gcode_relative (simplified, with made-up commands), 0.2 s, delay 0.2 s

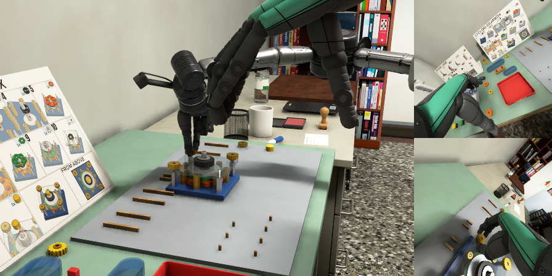R 662 -275 78, 0 0 -100, 8 -100 0, 17, tips 14 30 124, 25 62 125, 5 63 125, -10 42 56, -22 42 51. L 423 293 307, 0 0 -100, -100 0 0, 96, tips 15 12 123, 21 -106 124, 4 -106 125, -13 -107 122, -28 -104 102. Base. Camera 401 732 408, 21 -94 -28, -98 -22 1

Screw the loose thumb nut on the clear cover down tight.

T1 G91 G1 X0.3 Y0.0 Z0.4 A0.0 B0.2 C-2.3 S2.1
